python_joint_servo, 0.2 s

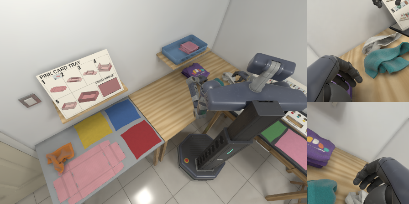R joints 62 11 -46 116 41 -71 -24, 490 -208 185, 35 21 -91, 87 29 40, 38, tips 15 20 125, 21 73 125, 4 73 125, -13 74 122, -28 76 109. L joints -23 14 32 90 49 -74 -60, 508 55 92, 17 -41 -90, -59 68 -43, 39, tips 14 -20 124, 21 -74 126, 4 -74 125, -13 -75 122, -28 -76 109. Torso joints 582. Base. Camera -531 584 1225, 58 -2 -81, 0 -100 2
right.servo_j([1.084, 0.193, -0.810, 2.032, 0.711, -1.235, -0.421])
right.gripper.move(0.038)
right.move_thumb(0.015, 0.020, 0.125)
right.move_index(0.021, 0.073, 0.125)
right.move_middle(0.004, 0.073, 0.125)
right.move_ring(-0.013, 0.074, 0.122)
right.move_little(-0.028, 0.076, 0.109)
left.servo_j([-0.409, 0.251, 0.558, 1.563, 0.861, -1.297, -1.041])
left.gripper.move(0.039)
left.move_thumb(0.014, -0.020, 0.124)
left.move_index(0.021, -0.074, 0.126)
left.move_middle(0.004, -0.074, 0.125)
left.move_ring(-0.013, -0.075, 0.122)
left.move_little(-0.028, -0.076, 0.109)
torso.move(0.582)
base.move(0.000, 0.000, 0.000)

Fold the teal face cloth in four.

right.servo_j([1.093, -0.015, -0.818, 2.083, 0.534, -1.135, -0.428])
right.gripper.move(0.037)
right.move_thumb(0.015, 0.021, 0.125)
right.move_ring(-0.013, 0.073, 0.122)
left.servo_j([-0.419, 0.325, 0.522, 1.482, 0.806, -1.298, -1.044])
left.gripper.move(0.040)
left.move_thumb(0.015, -0.020, 0.124)
left.move_index(0.021, -0.074, 0.125)
